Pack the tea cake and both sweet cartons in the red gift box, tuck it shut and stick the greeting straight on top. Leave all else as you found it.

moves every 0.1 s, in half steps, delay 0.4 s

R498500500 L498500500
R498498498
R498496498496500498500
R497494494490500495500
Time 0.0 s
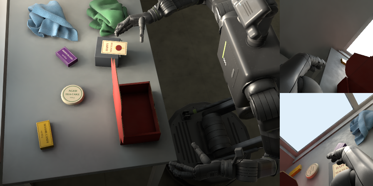C558 R511781501467529410407504536096t515488623i521606624m504606625r487607622l472604602e609789583 L563784367434531569573504568096t515512623i521394624m504394625r487393622l472396602e667820378

R495492492483502492500e494504497
R495488490477502488500e490504497
R493482487469502485500e488504497
R491478485464502481500e484506495
R489474483456502476500e482506494
R489472483450500474500e481508492
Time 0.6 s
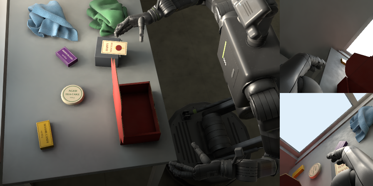C558 R511780500467525409407509536096t515488623i521606624m504606625r487607622l472604602e608789582 L563784367434531569573504568096t515512623i521394624m504394625r487393622l472396602e667820378

R488470481444500469500e477508492
R486466479439498465500e473508492
R484462475431496458500e467508489
R482460470424492451500e463508487
R481456468414488445500e459508484
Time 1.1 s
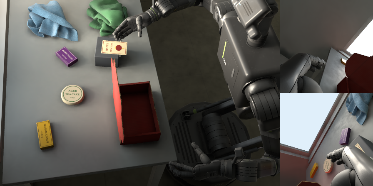C558 R509774497468499405411536529096t515488623i521606624m504606625r487607622l472604602e604791581 L563784367434531569573504568096t515512623i521394624m504394625r487393622l472396602e667820378

R477452464403482436500e453508482
R473450462394476427500e446506479 L500500498
R467452463394474423500e444502479
R461454467395472419500e442498479
R456460472399470419500e442494477
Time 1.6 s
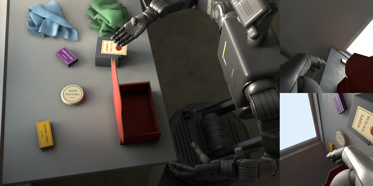C558 R505761490462451422437576483096t515488623i521606624m504606625r487607622l472604602e596793578 L563784367434531569573504568096t515512623i521394624m504394625r487393622l472396602e667820378

R450466478403472419500e444490477
R443474483406474422500e444488477
R437480485410476422500e444486475
R433494486416480423500e448482477
R431502488420484421500e450478478
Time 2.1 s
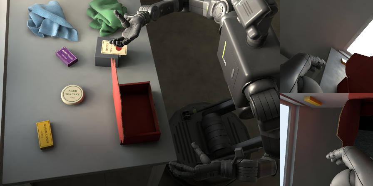C558 R494750484432435466498548412096t515488623i521606624m504606625r487607622l472604602e582794572 L563784367434531569573504568096t515512623i521394624m504394625r487393622l472396602e667820378

R433512486422486421500e452476478
R435520486426490421500e454472478
R439526485432494426500e458468480
R443532485438496428500e460468480
R449536486442498431500e461468483
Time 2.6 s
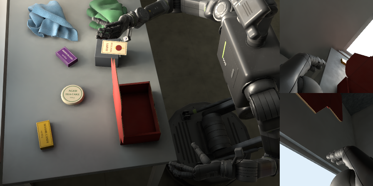C558 R479748481405471487520475405096t515488623i521606624m504606625r487607622l472604602e568790567 L563784367434531569573504568096t515512623i521394624m504394625r487393622l472396602e667820378

R455538486445502433500e463466485
R463538487453506438500e467464485
R469536489459508442500e471466485 L500498500
R475534492462508447500e475466488
R480532494466510451500e479470488
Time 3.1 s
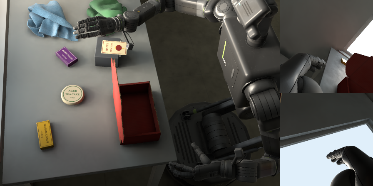C558 R463758478405526483489422438096t515488623i521606624m504606625r487607622l472604602e557783561 L563785367434531569573503568096t515512623i521394624m504394625r487393622l472396602e667820379

R486528497472510457500e483472490
R490524497477510464500e485474491
R492522497481510468500e487478493
R494516497484510475500e489482493
R498512500490508481500e492486495
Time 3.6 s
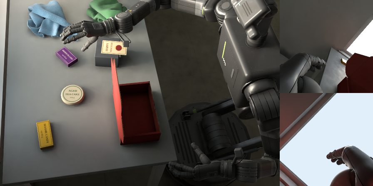C558 R456769475426561473447421469096t515488623i521606624m504606625r487607622l472604602e550774558 L562785366434531569573504568096t515512623i521394624m504394625r487393622l472396602e667820378

R500506500493504487500e494490497
R500502502497502494500
hold
hold
R500498500500500500500
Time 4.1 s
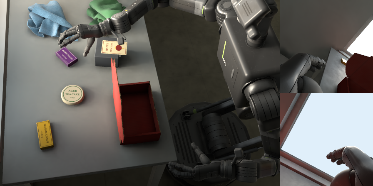C558 R455775474440573467426434487096t515488623i521606624m504606625r487607622l472604602e547769556 L562785366434531569573503568096t515512623i521394624m504394625r487393622l472396602e667820378

hold
R502498500
Rt500498500i500503499m500501500
Rt500492496i500510495m500506497r500503499l500501499
Rt499485491i500516491m500514491r500509495l499506496
Rt502481487i500519487m500516489r500518488l498513490
Rt504484487i500517486m500516487r500519486l498516486
Rt502490492l498515486
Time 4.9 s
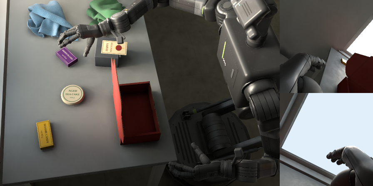C558 R455775474442574466424436488096t515487623i521606624m504606625r487607622l472604602e547769556 L562785366434531569573504568096t515512623i521394624m504394625r487393622l472396602e667820378

Rt498496496m500507494r500507493l499509490
Rr500503497
Rt498501500i500498501m500500501r500499501l501499501
R500502496500498496500t500506506i500492507m500493507r500492507l502493507
R499508488501498492500t500512510i500488510m500488510r500488510l501489510
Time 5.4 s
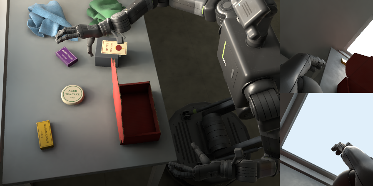C558 R455775474442574466424436488096t518465608i521628609m504627610r487628607l470619591e547769556 L562785366434531569573504568096t515512623i521394624m504394625r487393622l472396602e667820378

R496518478503494484500i500488509m500487509r500488509l501495505
R493530467504492476500t500509506i500493505m500494504r500495504l500497502
R491538459505490470500t500506503i500494503m500495503r500495503
R490544455505490466500t500504502i500497502m500497502
R490550455507490464500t500501501i500497502m500498501r500497502
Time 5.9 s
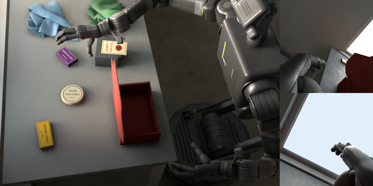C558 R455776473444576466423438488096t515470612i521623614m504624615r487623611l472614595e546768555 L562785367434531569573504568096t515512623i521394624m504394625r487393622l472396602e667820378

R488558455509490465500t500493496i500501500r500500501
R488566453509490465500t500498499i500499500m500499501r500499500
R488568451511490467500t500506501i500496501e473492421
R492566451511490469500t500501500i500499500m500500501e475494418
R494556455510492473500t500502501i500501500m500499500
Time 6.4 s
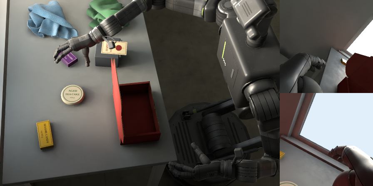C558 R453787463468589466411460479096t515480619i521613620m504614620r487614617l473608600e540764546 L562785366434531569573504568096t515512623i521394624m504394625r487393622l472396602e667820378

R495546463508494477500t500506502i500498501m500497501r500501500
R496530474507496485500t500498499i500502499m500499500r500502500
R499514486505498492500t500499499i500499500r500501500
R502504496t500498499i500502499r500499500
Rt500501501i500501500m500501500
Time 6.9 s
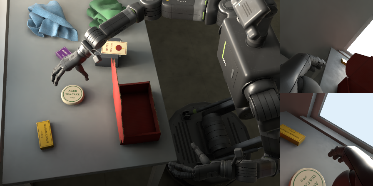C558 R451804452497596473406489469096t515479618i521612620m504614621r487613617l473608600e533763526 L562785366434531569573503568096t515512623i521394624m504394625r487393622l472396602e667820378

hold
hold
hold
hold
R502496502
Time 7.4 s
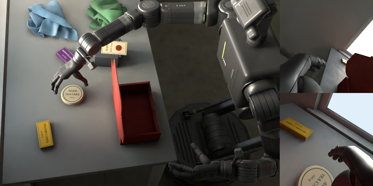C558 R451808448505597476406497466096t515481619i521612620m504613621r487614617l473608600e532763518 L562785366434531569573504568096t515512623i521394624m504394625r487393622l472396602e667820378

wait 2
R506510497498500500500
R509528491
R509542493
R504542496t500503502i500497502m500497502r500499501l499497502
R502536500t500505503i500495503m500495503r500497502
R502528500t500506503i500494503m500494503r500497503
R502514500i500497501m500498500r500495503
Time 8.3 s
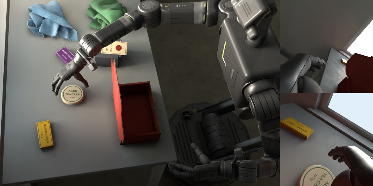C558 R452810448505597476406497467096t515481619i521613620m504613622r487613617l473608600e533764518 L562785366434531569573503568096t515512623i521394624m504394625r487393622l472396602e667820378

Rt500510503i500494502m500497501
Rt500502500i500499500m500499500
Rt500505501i500498501m500498501r500495501l500499501
Rt500509502i500496501m500497501
Rt500518503i500492502m500495501
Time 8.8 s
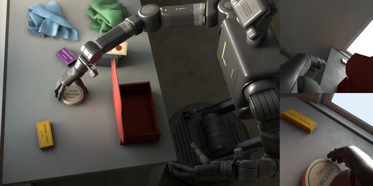C558 R452819446505597476406497466096t515487622i521607623m504608624r488610620l472603603e533769517 L562785366434531569573503568096t515512623i521394624m504394625r487393622l472396602e667820378

Rt500520504i500488504m500491501r500494500l500496502
Rt500521503i500486504m500489501r500492500l500495503
Rt500519502i499485503
Rt500520502m500490500r500498500
Rt500521502i499489502m500492500r500499500
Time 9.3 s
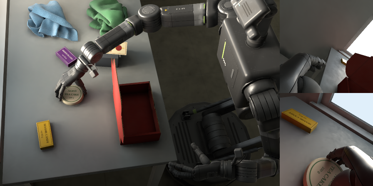C558 R453819446505597476406497467095t515495625i521604624m504605625r488604622l472602604e533769517 L562785366434531569573503568096t515512623i521394624m504394625r487393622l472396602e667820378

Rt500522502r500499500
hold
R502492502
R502476504
R505456510500504500500
R510440519500508502500e497468536
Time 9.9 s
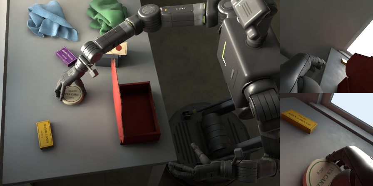C558 R452819446505597475406496467092t515495625i521601626m504602626r487598622l473595607e533769517 L562785366434531569573503568096t515512623i521394624m504394625r487393622l472396602e667820378

R523438540502516502500
R534442567502524504500
R547448588501532506500
R554448597499536506500i499492502m501494500r501498500
R560448593499538506500
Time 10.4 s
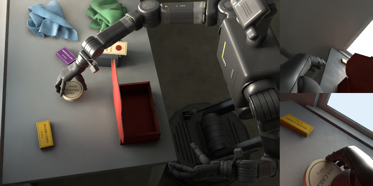C558 R453811449503597476405496470091t515494625i521600626m504601626r487598622l473595607e533765520 L562785366434531569573503568096t515512623i521394624m504394625r487393622l472396602e667820378

R571448588502540504500
R584450575502542504500e536478573
R597452562500542502500e533476561
R606458547500540500500e526480544
R614462534500538498500e518484528
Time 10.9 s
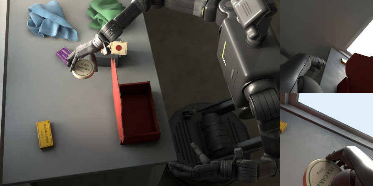C558 R464800468493597477400491495092t515495625i521601626m504602625r488598621l473595607e539760544 L562785367434531569573503568096t515512623i521394624m504394625r487393622l472396602e667820378

R617468514498538498500e503488506
R619474496498540496500e486490481
R613482468498540496500e463482445
R598490438499536494500e446462409
R574504410499532494500e438452378
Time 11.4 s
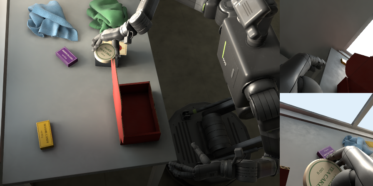C558 R490788483482597481406489533092t515495625i521601626m504602625r488598621l473595607e546755558 L562784367434531569573504568096t515512623i521394624m504394625r487393622l472396602e667820378

R549514392498526496500m500492500r500497501e446446361
R530520382498520496500e458452354
R522520381498518496500e474454355
R518524381498516496500e488454356
R516520381498516498500e502450360
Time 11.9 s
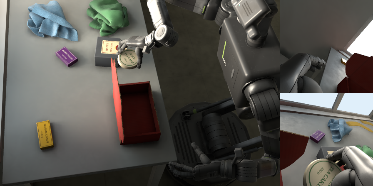C558 R513786471479597485421493560092t515495625i521601626m504602625r488598621l473595607e538749544 L563785367434531569573504568096t515512623i521394624m504394625r487393622l472396602e667820378

R516522387498516498500e516448365
R515518393496514498500e523468375
R511514413496512498500e518508405
R509512439498508498500e509540437
R505508466498504500500e503542466
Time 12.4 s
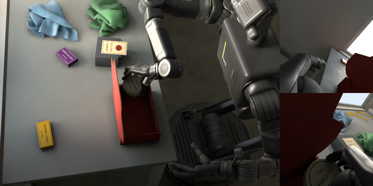C558 R518792444479597487430495571092t515495625i521601626m503602625r487598622l473595607e532737508 L562785366434531569573503568096t515512623i521394624m504394625r487393622l472396602e667820378

R501502486
hold
R502496502
hold
R500500502
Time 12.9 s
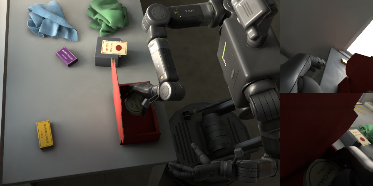C558 R520796424479597487437497577092t515495625i521601626m503602625r487598622l473595607e535739486 L562785366434531569573503568096t515512623i521394624m504394625r487393622l472396602e667820378

R500510504500502500500t499521502i499492501m501493500
R500526504
R500544504
R500558502e498554496
R500564502e498570498
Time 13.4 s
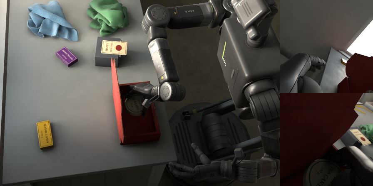C558 R520796423479597487437497577092t515495625i521601626m503602625r487598622l473595607e535740486 L563785366434531569573504568096t515512623i521394624m504394625r487393622l472396602e667820378

R500562502e500574500
R500550502500500500500e502558500
R502538502e504546500
R502526502e506536501
R502520502t500515502i499495501m501494500r501498500e504530500
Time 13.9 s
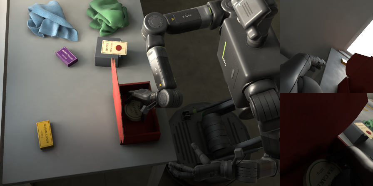C558 R520809424479597487437497578092t514495625i521601626m504602625r487598622l473595607e535750486 L562785366434531569573503568096t515512623i521394624m504394625r487393622l472396602e667820378

R500510502t500505501i500499500m500498500r500499500l500501500e502518500
Rt500499500i500501500m500501500r500501500
R500498502i500502499m500502500r500502500
Rt500500501i500503499m500502500r500503500l500502499
Rt501500500i500503499m500503500r500503500l500502499
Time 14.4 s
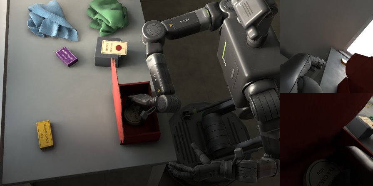C558 R520817424479597487437497578092t514495625i521601626m504602625r487598622l473595607e536761486 L562785366434531569573504568096t515512623i521394624m504394625r487393622l472396602e667820378

Rt500496499i500510496m500506499r500507500l500506497
Rt500492497i500510495m500506498r500509498l500510495
Rt500493497i500508496l500509495
Rt501497498i500503498l500504497
Rl499504498
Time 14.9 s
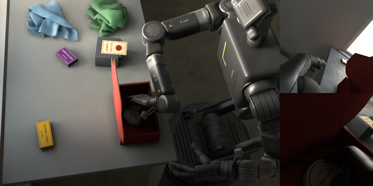C558 R520818424479597487437497578096t515490624i521603625m504605625r487602622l473598606e536762486 L563785366434531569573504568096t515512623i521394624m504394625r487393622l472396602e667820378

Rl499501499
Rt501500500i501504498
hold
Rt499500500
hold
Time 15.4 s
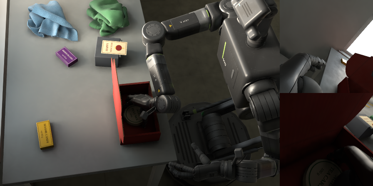C558 R520818424479597487437497578096t516484621i520606624m504610623r487610620l472608600e536762486 L563785366434531569573503568096t515512623i521394624m504394625r487393622l472396602e667820378

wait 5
R500482502
R500462502
R500436502e496458500
R500420504e494434501
R499410512498498500500e493422511
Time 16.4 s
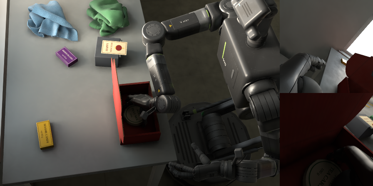C558 R520818424479597487437497578096t515485621i521606624m504610623r487610620l472607600e536762486 L562785366434531569573503568096t515512623i521394624m504394625r487393622l472396602e667820378

R500414528496494502500e489422535
R495428562488486505500e483438585
R492452596481478506500e480462635
R492464616477474506500e490480668
R492468620475472506500e507492681
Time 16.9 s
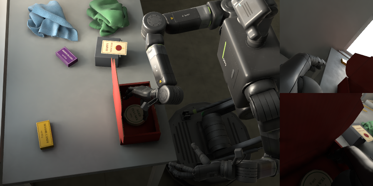C558 R520801425479597486437497577096t515485621i521606624m504610623r487610620l472607600e534751487 L563785366434531569573503568096t515512623i521394624m504394625r487393622l472396602e667820378

R488468617475472508500e528498687
R480472613475472508500e552506691
R465474605475472508500e575514685
R445480598473472508500i500504498e594524673
R423486580473472508500e593528636
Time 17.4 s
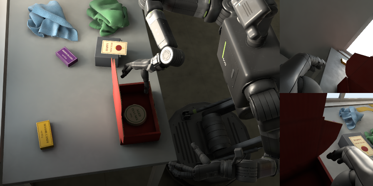C558 R518789449479591465422506563096t515485621i521606624m504610623r487610620l472607600e532741521 L562785367434531569573504568096t515512623i521394624m504394625r487393622l472396602e667820378

R404490562473474508500e578526595
R390496541475478508500e548524552
R382502522477480506500e517520517
R379508504480482504500e489516489
R378510492484484505500e471514469
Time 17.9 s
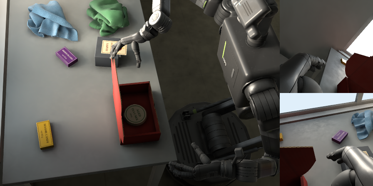C558 R505784471484580442409511540096t515485621i521606624m504610623r487610620l472607600e550745563 L563784367434531569573504568096t515512623i521394624m504394625r487393622l472396602e667820378

R381512480488486505500e454512450
R386516466494486505500e444512433
R392518449499486506500e437510414
R403520432507488507500
R417522415515490507500
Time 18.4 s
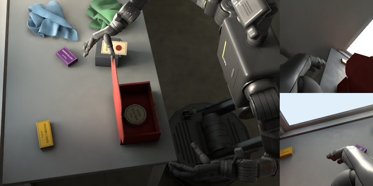C558 R477785473492568427403512521096t515485621i521606624m504610623r487610620l472607600e553750567 L562784367434531569573504568096t515512623i521394624m504394625r487393622l472396602e667820378

R430526406520492506500
R446524401524494506500
R460522406526494506500
R474514424522496506500
R486508447516498503500
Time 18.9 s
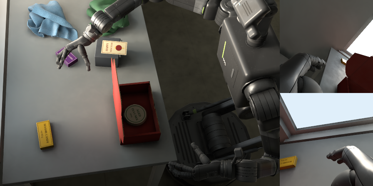C558 R455789461497570429401507511096t515485621i521606624m504610623r487610620l472607600e539752546 L562785367434532569573504568096t515512623i521394624m504394625r487393622l472396602e667820378

R496504472
Re497492484
hold
hold
hold
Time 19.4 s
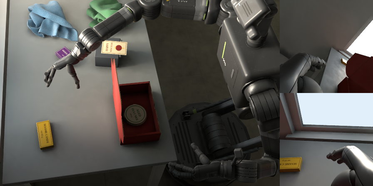C558 R445794442497582442400500506096t515485621i521606624m504610623r487610620l472607600e532753520 L562785366434531569573503568096t515512623i521394624m504394625r487393622l472396602e667820378

hold
hold
hold
R502496500
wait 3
B500499501
B504494509
B512483525
